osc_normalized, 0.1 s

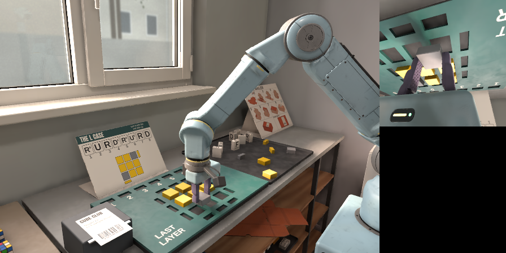R 470 315 63, -1 0 -100, 1 100 0, 37. Camera 40 817 445, 65 -71 -26, -73 -68 1

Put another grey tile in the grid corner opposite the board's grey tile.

[-0.001, 0.022, -0.026, 0.000, 0.000, 0.000, 1.00]
